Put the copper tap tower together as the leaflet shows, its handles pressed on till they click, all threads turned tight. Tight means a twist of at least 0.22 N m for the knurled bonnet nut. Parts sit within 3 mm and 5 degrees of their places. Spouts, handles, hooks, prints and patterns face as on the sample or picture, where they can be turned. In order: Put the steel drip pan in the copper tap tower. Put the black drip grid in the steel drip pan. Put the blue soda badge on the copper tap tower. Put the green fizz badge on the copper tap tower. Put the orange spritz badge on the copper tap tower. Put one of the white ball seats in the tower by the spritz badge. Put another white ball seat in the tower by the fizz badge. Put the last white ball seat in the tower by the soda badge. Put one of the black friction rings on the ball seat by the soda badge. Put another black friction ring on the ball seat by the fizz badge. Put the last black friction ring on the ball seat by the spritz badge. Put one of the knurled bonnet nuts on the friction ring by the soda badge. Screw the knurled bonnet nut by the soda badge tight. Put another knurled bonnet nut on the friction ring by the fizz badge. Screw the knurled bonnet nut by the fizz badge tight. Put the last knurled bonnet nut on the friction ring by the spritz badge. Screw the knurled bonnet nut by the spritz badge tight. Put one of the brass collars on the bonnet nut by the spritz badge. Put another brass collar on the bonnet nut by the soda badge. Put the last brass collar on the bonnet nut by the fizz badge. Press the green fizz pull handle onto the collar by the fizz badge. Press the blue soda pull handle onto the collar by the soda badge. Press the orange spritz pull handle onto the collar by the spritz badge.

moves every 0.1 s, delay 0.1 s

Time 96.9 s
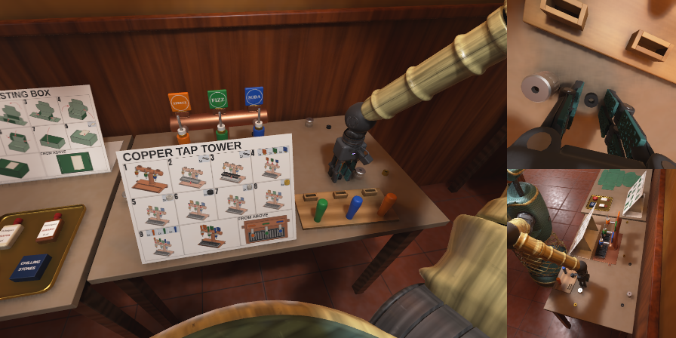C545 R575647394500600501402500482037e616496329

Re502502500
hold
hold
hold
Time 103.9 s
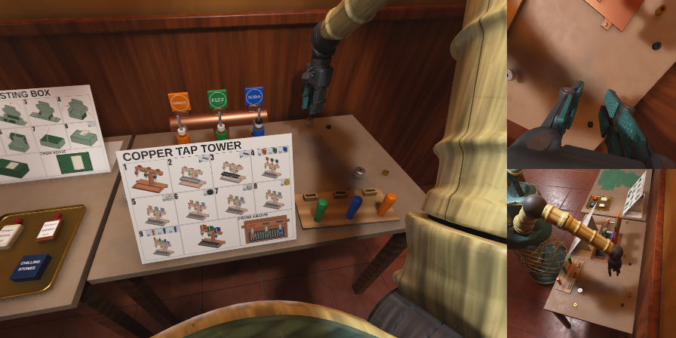C545 R555611447499600499454501589037e574491347

R535528533501504500500e512533525
R534528532501504499500e510535525
R532528531501504499500
R529526529501504500500
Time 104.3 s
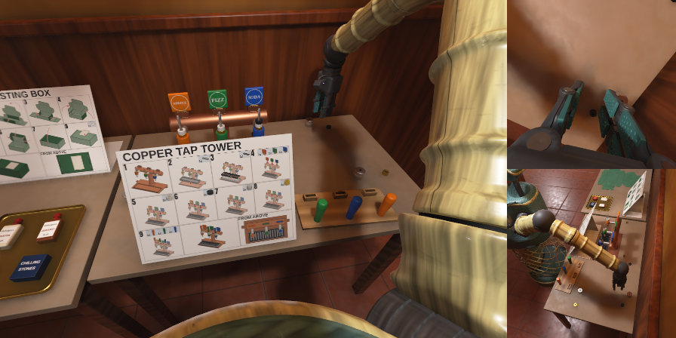C545 R570623461500600499459501591037e579506358

R526525526501503500500
R521523522501503500500
R516521517
R511519511501501499500
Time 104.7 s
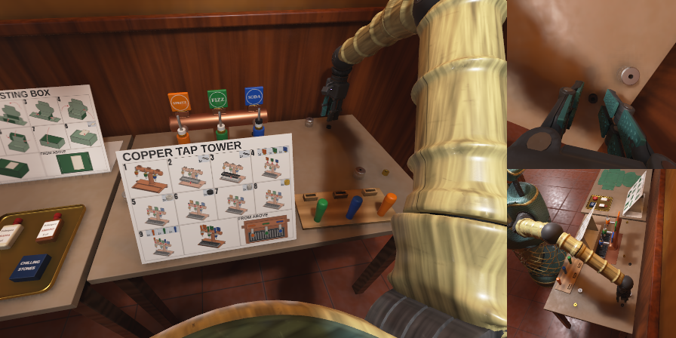C545 R581634472499600499464500593037e581520366

R507518507501501499500
R502513504
R500509500
hold
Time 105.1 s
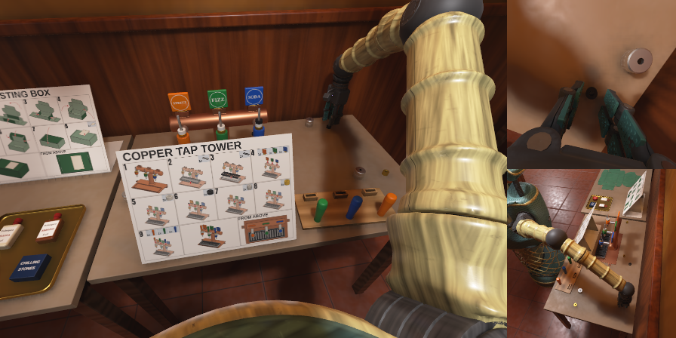C545 R584642475500600500465500594037e581526369

hold
hold
R499499500
R499500500
R499506500
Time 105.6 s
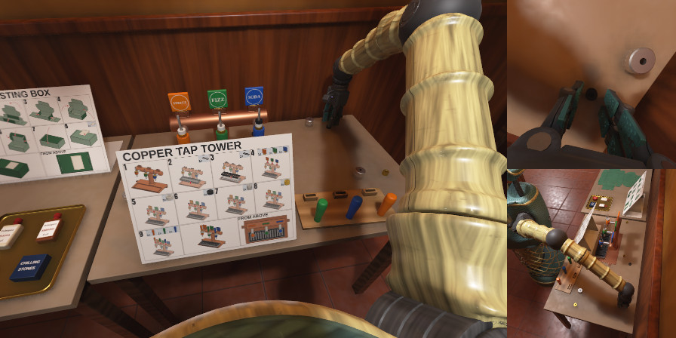C545 R584642475500600500465500594037e581526369

R499511499
R499513499
R499510500
R500504500
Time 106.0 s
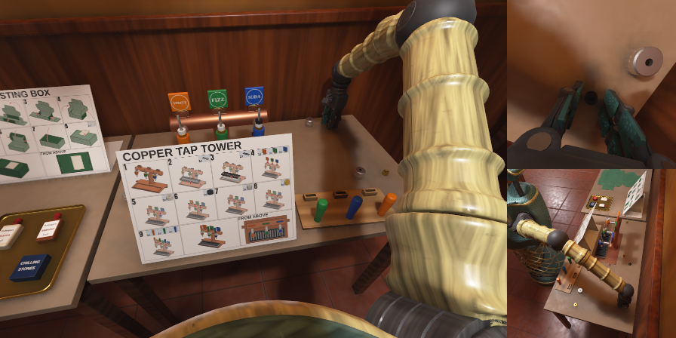C545 R584647475500600500465500594037e580528370

hold
R500499499500500500463
hold
hold
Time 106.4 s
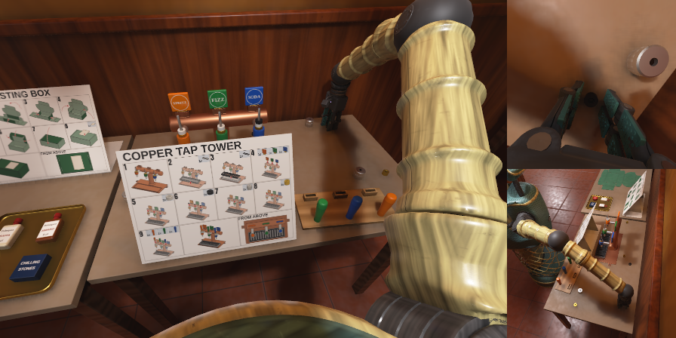C545 R584648475500600500465500594027e581529370

hold
hold
hold
R499493500
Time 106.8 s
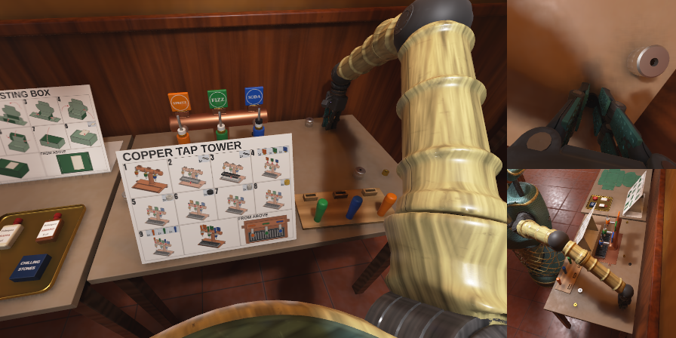C545 R584648475500600500465500594018e581529370

R499486500e504493495
R497477498500499500500
R495472494500498500500
R489469489500496500500
